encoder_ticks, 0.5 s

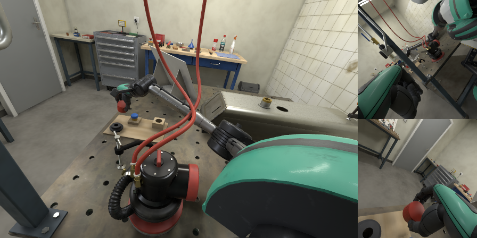R joints 53 51 -29 81 41 -52 21, 690 -402 84, 32 -4 -95, 94 -9 32, 40, tips 14 18 124, 24 73 125, 6 73 125, -10 43 56, -22 42 51. L joints 56 109 -46 111 -15 77 94, 346 315 218, 5 -42 -91, -9 90 -42, 0, tips 21 -44 80, 17 -47 124, 6 -44 74, -10 -40 66, -22 -38 60. Torso joints 223. Base. Head -50 28. Camera 126 -70 442, 49 -68 -55, -76 -64 11
2647,2624,1713,2969,2512,1461,2284,40,14,18,124,24,73,125,6,73,125,-10,43,56,-22,42,51,2682,3288,1526,3313,1873,2927,3119,0,21,-44,80,17,-47,124,6,-44,74,-10,-40,66,-22,-38,60,223,0,0,2048,1480,2366

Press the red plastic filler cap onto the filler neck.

2362,2726,1896,3125,2299,1673,2512,25,17,45,117,22,60,122,6,61,121,-10,44,55,-22,42,51,2682,3289,1526,3313,1873,2926,3119,0,21,-44,80,17,-48,125,6,-43,73,-10,-40,66,-22,-39,60,223,0,0,2048,1480,2366
